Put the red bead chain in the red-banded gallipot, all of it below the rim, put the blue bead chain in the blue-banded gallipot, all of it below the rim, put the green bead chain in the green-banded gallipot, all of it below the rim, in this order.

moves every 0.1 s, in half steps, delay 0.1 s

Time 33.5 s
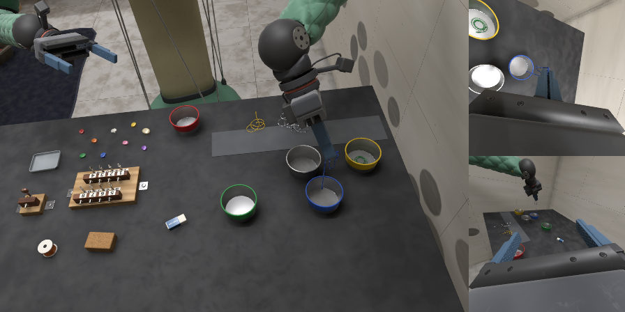C552 R409621415582507443450459424110e284651537 L530640354535577447487448416002e569589495

hold
hold
hold
hold
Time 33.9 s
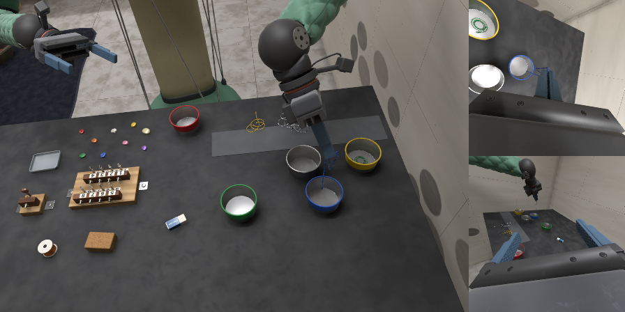C552 R409621415582507443450459424110e284651537 L530640354535577447487448416002e569589495

hold
hold
hold
hold
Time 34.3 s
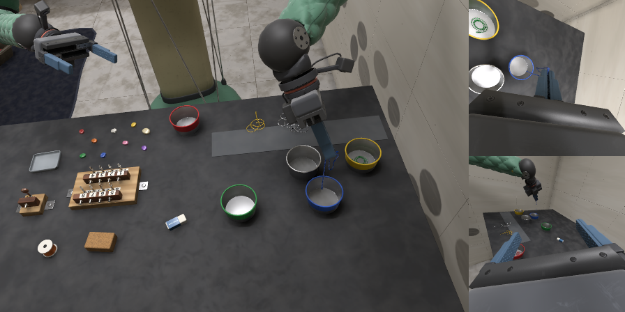C552 R409621415582507443450459424110e284651537 L530640354535577447487448416002e569589495

hold
hold
hold
hold
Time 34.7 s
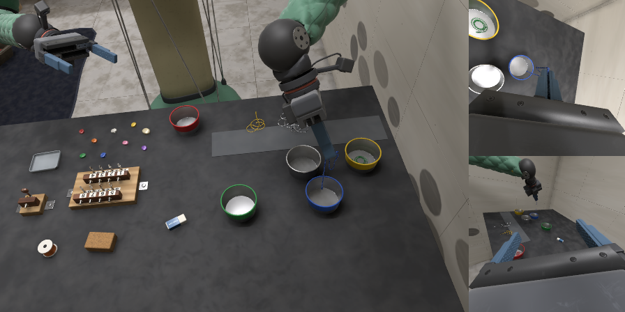C552 R409621415582507443450459424110e284651537 L530640354535577447487448416002e569589495

hold
hold
hold
hold
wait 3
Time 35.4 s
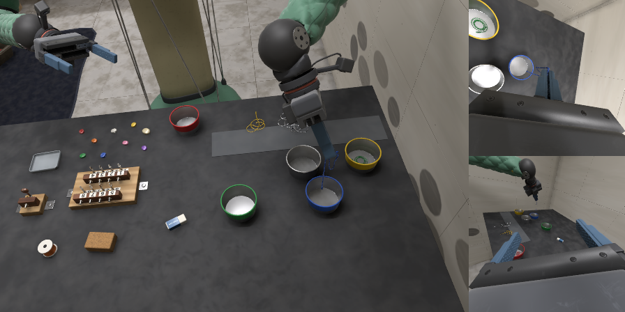C552 R409621415582507443450459424110e284651537 L530640354535577447487448416002e569589495

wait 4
L501508503
L502522501
L503544499
L504560498e477522492
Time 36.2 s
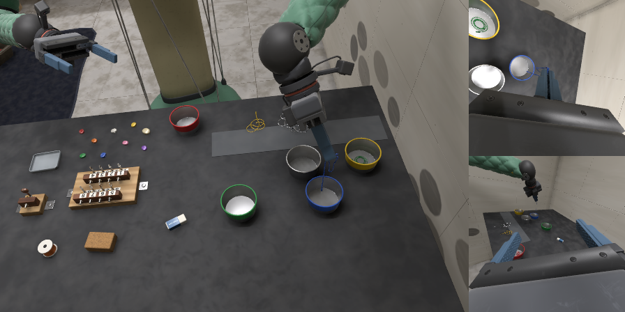C552 R409621415582507443450459424110e284651537 L530645354535577447487448415002e568592495

L504572498e474526490
L502570497e471530490
L501572498e469534489
L503566499e471530490
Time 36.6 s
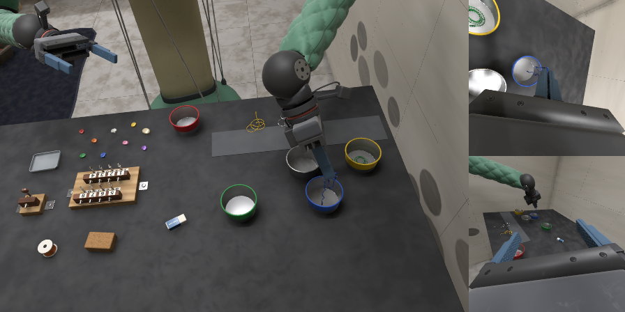C552 R409621415582507443450459424110e284651537 L531661352535577447487448415002e564597495

L503556499
L502540501
L501530503
L501520503500500500512
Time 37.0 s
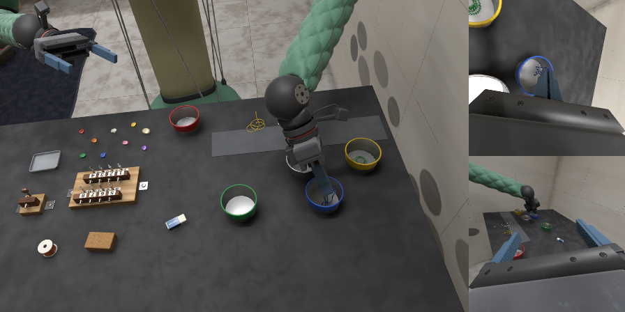C552 R409621415582507443450459424110e284651537 L531672352535577447487448415002e561601495

L499508502
hold
hold
hold
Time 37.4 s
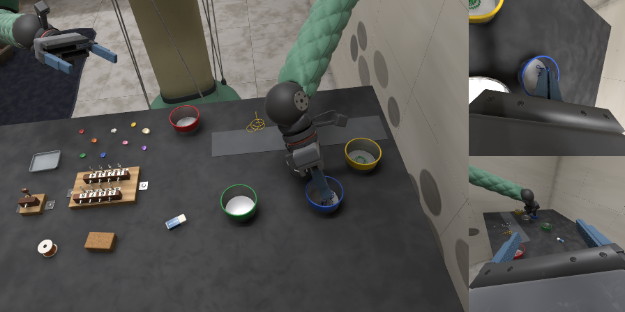C552 R409621415582507443450459424110e284651537 L531673352535577447487448415002e561602495

hold
hold
hold
hold
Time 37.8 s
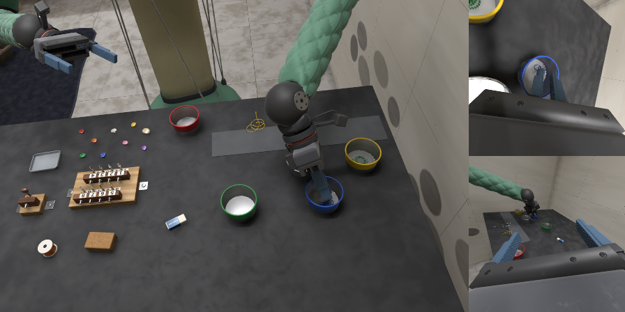C552 R409621415582507443450459424110e284651537 L531673352535577447487448415014e561602495

hold
hold
hold
hold
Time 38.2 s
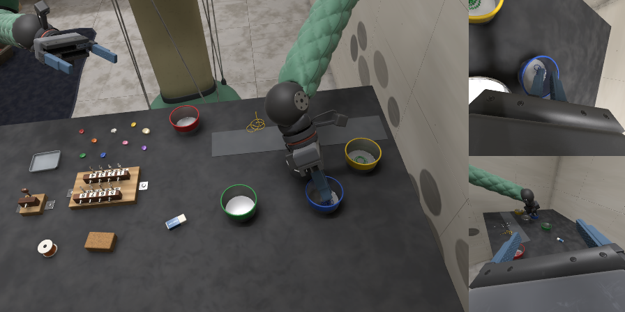C552 R409621415582507443450459424110e284651537 L531673352535577447487448415014e561602495

hold
hold
L501482503503500502500
L501468505509500508520
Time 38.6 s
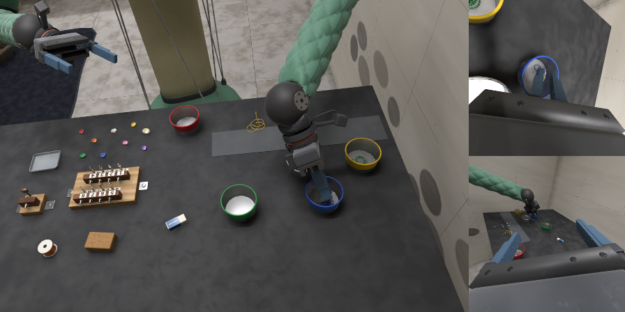C552 R409621415582507443450459424110e284651537 L531672352535578448487449415014e561601495

L505450512518500513500
L510442522527500518500
L525456537530500520500
L544478553532500521500
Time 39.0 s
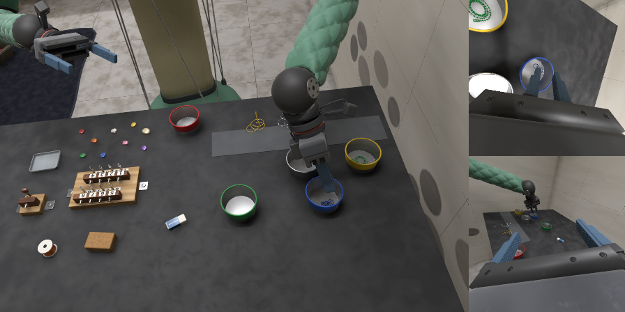C552 R409621415582507443450459424110e284651537 L534663356525589462492463407034e565595495

L556500564532500521500e524484514
L561504567532500521500
L563506571532500521500
L560504569532500521500
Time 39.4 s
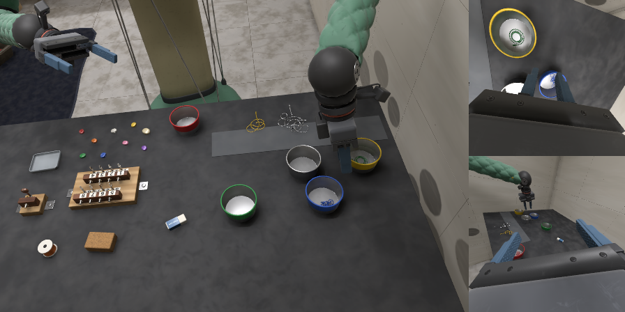C552 R409621415582507443450459424110e284651537 L545663368513597481496482402034e573592501

L550506558529500519500
L536508546522500515500
L521516528512500507500
R497498501 L509518512
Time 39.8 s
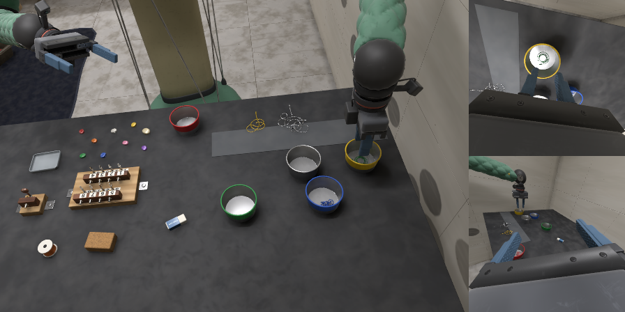C552 R410621415582507443450459424110e284651537 L555665379500600499497499400034e575592504

L501512505
L501500503500500500500
hold
L499496502
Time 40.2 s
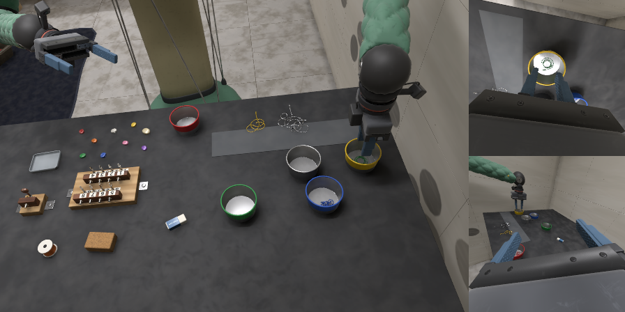C552 R409621414582507443450459424110e284651537 L555668380500600500497500400034e575593504

hold
hold
L499504502
L499510502498500499500
L499520502496500500500
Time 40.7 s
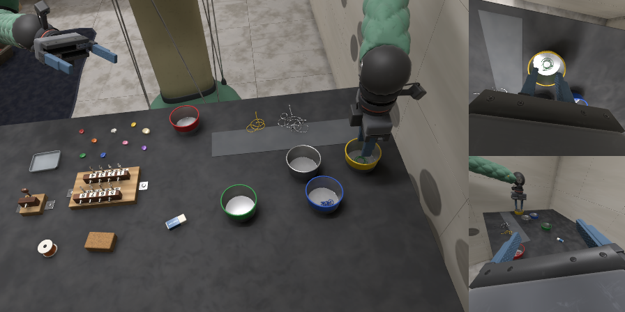C552 R409621414582507443450459424110e284651537 L555670380500600500497500400034e575593504

L500528500
L500532500496498500500
L499530502
L499526502497500501500
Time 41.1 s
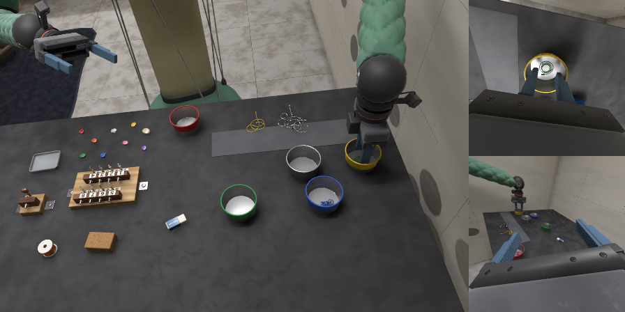C552 R409621414582507443450459424110e284651537 L555677380500600497498497400034e573596505

L499524502
L499520502
L499514502
L499506502
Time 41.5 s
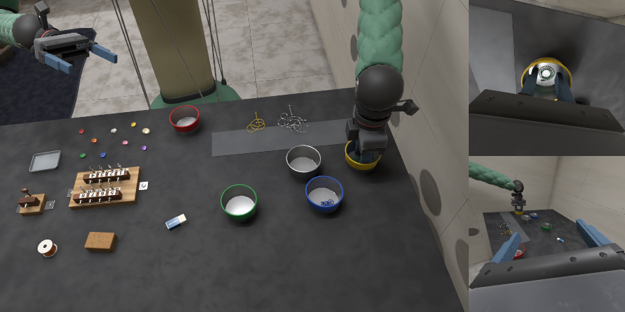C552 R409621414582507443450459424110e284651537 L555681380500600497497496400034e572598505

hold
hold
L499500502
hold
L499496502
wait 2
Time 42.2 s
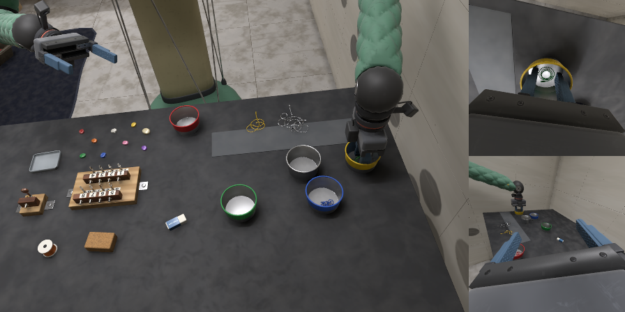C552 R409621414582507443450459424110e284651537 L556682380500600497497497400034e572598504

hold
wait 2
L498498503504500500500
L498498503507500499466
L498496503505500499500
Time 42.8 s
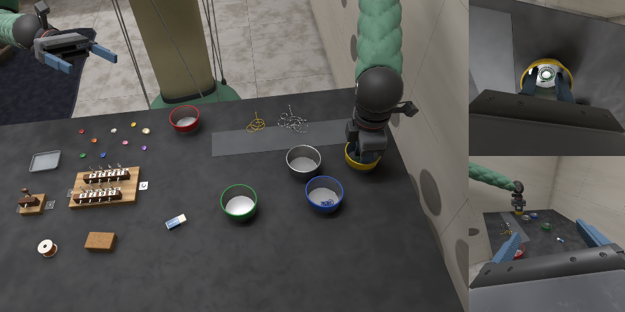C552 R409621415582507443450459424110e284651537 L555682380500600499497499400034e571598503

hold
hold
hold
hold
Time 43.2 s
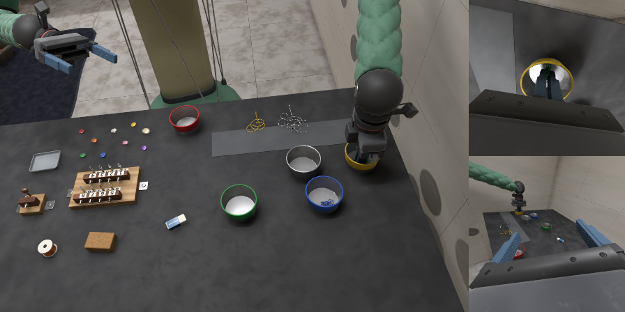C552 R409621415582507443450459424110e284651537 L555682380500600500497500400004e571598503

hold
hold
hold
hold
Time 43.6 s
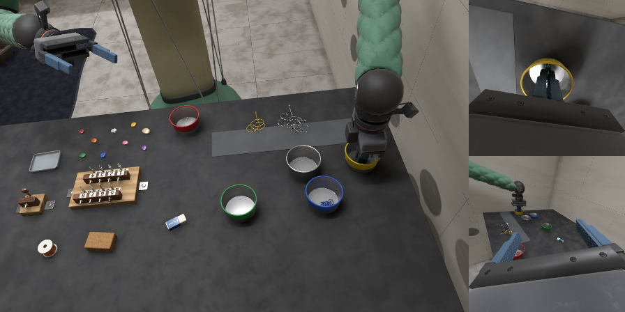C552 R409621414582507443450459424110e284651537 L555682380500600500497500400004e571598503

hold
hold
hold
hold
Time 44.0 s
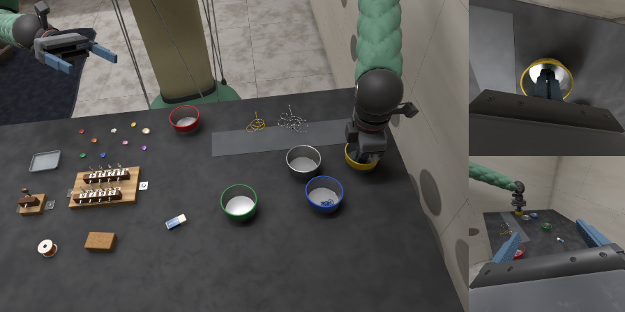C552 R409621415582507443450459424110e284651537 L555682380500600500497500400004e571598503

hold
hold
hold
hold
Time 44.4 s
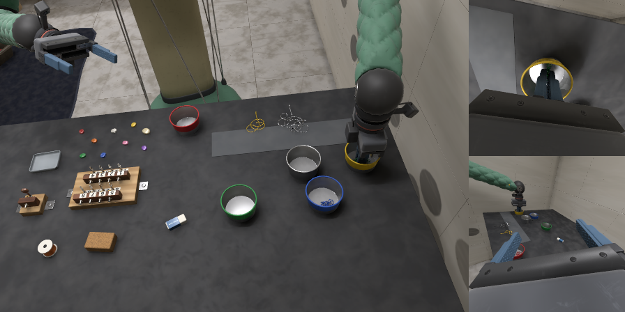C552 R409621415582507443450459424110e284651537 L555681380500600500497500400004e571598503

hold
hold
hold
hold
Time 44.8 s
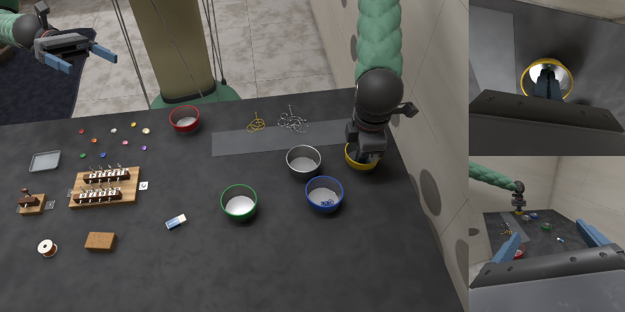C552 R409621415582507443450459424110e284651537 L555681380500600500497500400004e571598503

hold
hold
hold
hold
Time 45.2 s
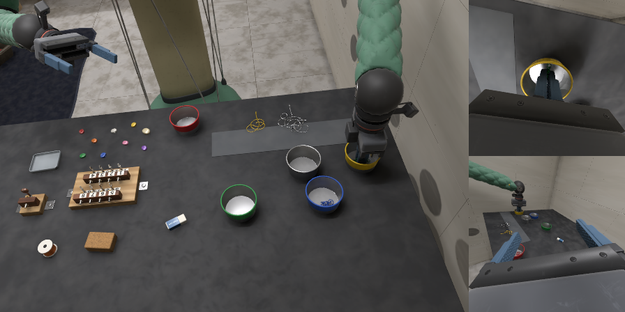C552 R409621415582507443450459424110e284651537 L555681380500600500497500400004e571598503

hold
hold
hold
hold
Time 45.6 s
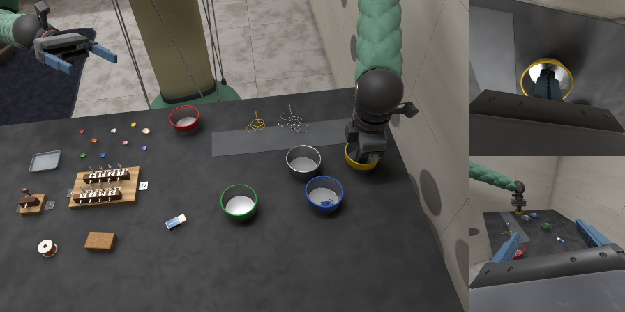C552 R409621415582507443450459424110e284651537 L555681380500600500497500400004e571598503

hold
hold
hold
hold
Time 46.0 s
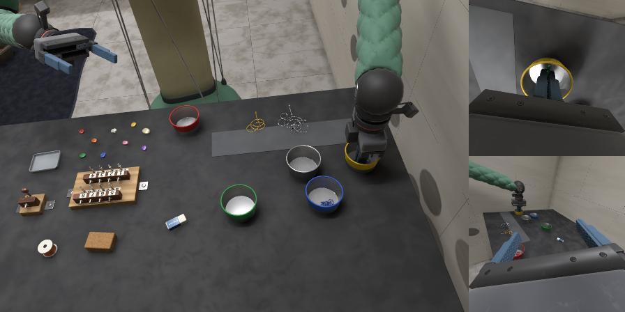C552 R409621415582507443450459424110e284651537 L555681380500600500497500400004e571598503

hold
hold
hold
hold
